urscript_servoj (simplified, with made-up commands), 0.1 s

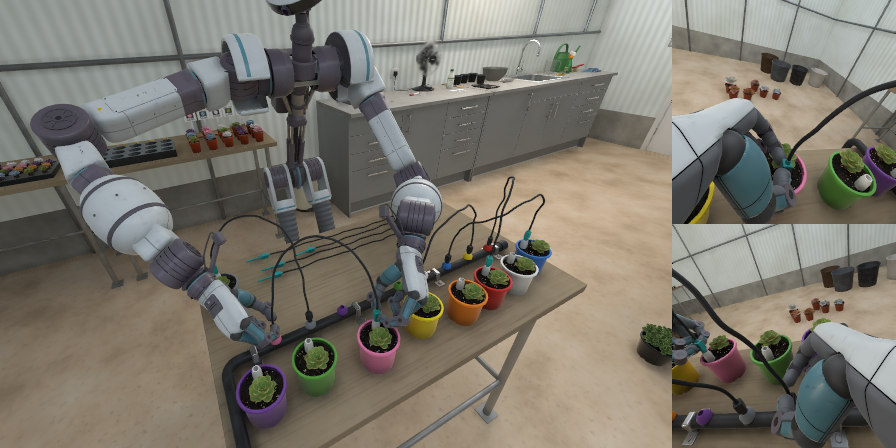R joints 78 75 -89 101 109 -9 25, 679 -352 83, 10 72 -69, 99 -17 -3, 4, tips 24 40 133, 27 75 135, 9 55 92. L joints 55 13 -42 89 36 -51 59, 789 -156 110, -2 -72 -69, -100 1 2, 0, tips 24 -43 133, 27 -71 137, 9 -55 79. Torso joints 506. Base. Camera 1145 -427 637, -75 37 -54, 46 89 -3
right: servoj([1.3553, 1.3112, -1.5506, 1.7576, 1.9063, -0.1554, 0.4338])
right: rq_move(246)
right: set_thumb([0.024, 0.040, 0.133])
right: set_index([0.027, 0.075, 0.135])
right: set_middle([0.009, 0.055, 0.092])
left: servoj([0.9673, 0.2305, -0.7384, 1.5459, 0.6296, -0.8955, 1.0249])
left: rq_move(255)
left: set_thumb([0.024, -0.043, 0.133])
left: set_index([0.027, -0.071, 0.137])
left: set_middle([0.009, -0.055, 0.079])
set_torso([0.506])
set_base([0.000, 0.000, 0.0000])

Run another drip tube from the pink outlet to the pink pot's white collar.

right: servoj([1.3510, 1.3080, -1.5494, 1.7536, 1.9080, -0.1544, 0.4310])
right: rq_move(255)
right: set_thumb([0.024, 0.042, 0.133])
right: set_index([0.027, 0.070, 0.135])
right: set_middle([0.009, 0.054, 0.092])
left: servoj([0.9674, 0.2288, -0.7387, 1.5405, 0.6303, -0.8917, 1.0230])
left: set_thumb([0.028, -0.070, 0.117])
left: set_index([0.033, -0.045, 0.118])
